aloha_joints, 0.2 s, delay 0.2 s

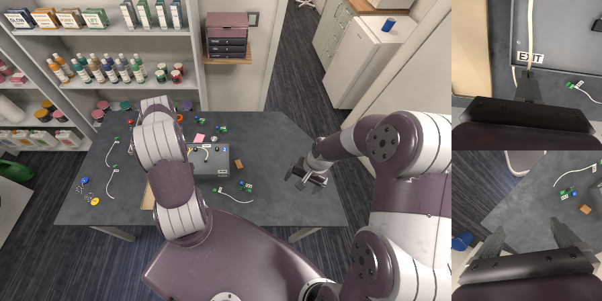R joints -22 29 14 111 0 26 22, 397 -52 287, 0 0 -100, 0 100 0, 94. L joints 49 42 57 80 8 1 152, 258 417 73, 1 0 -100, 48 -87 0, 2. Torso joints 884. Base. Camera 3 39 947, 48 28 -83, 51 -86 0
[0.858, 0.728, 1.000, 1.388, 0.141, 0.018, 2.648, 0.02, -0.384, 0.507, 0.244, 1.931, -0.001, 0.460, 0.384, 1.00, 0.884, 0.000, 0.000, 0.000]

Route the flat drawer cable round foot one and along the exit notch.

[0.859, 0.730, 1.012, 1.371, 0.146, 0.018, 2.641, 0.04, -0.383, 0.508, 0.244, 1.930, -0.001, 0.460, 0.384, 1.00, 0.884, 0.000, 0.000, 0.000]
